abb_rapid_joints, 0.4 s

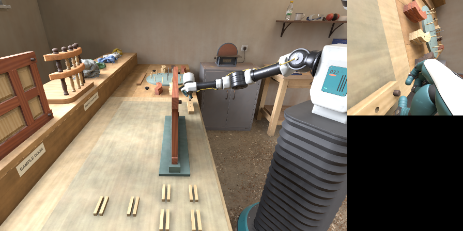R joints 17 59 43 11 -80 52, 197 -816 65, -47 2 -88, -4 -100 0, 13, tips 17 27 107, 17 67 108, 6 44 74, -9 40 66, -21 39 59. Torso joints 403. Base. Camera 1033 293 598, -48 -76 -44, -85 53 1
MoveAbsJ [16.8,59.2,43.3,10.8,-80.0,51.8], vmax, fine, tool0;
g_MoveTo 13.2;
Set_thumb [17.1,26.9,106.7];
Set_index [17.4,66.7,108.0];
Set_middle [6.0,43.5,74.1];
Set_ring [-9.4,40.3,65.7];
Set_little [-21.2,38.6,59.2];
Set_torso [403.2];
Set_base [0.0,0.0,0.0];

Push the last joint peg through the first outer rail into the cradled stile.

MoveAbsJ [13.7,59.2,44.2,12.3,-78.6,54.2], vmax, fine, tool0;
g_MoveTo 12.9;
Set_thumb [16.6,27.4,106.7];
Set_index [17.3,66.7,108.0];
Set_middle [5.7,43.7,73.4];
Set_ring [-9.5,40.4,65.5];
Set_little [-21.0,38.5,59.1];
Set_base [-0.1,0.1,0.0];
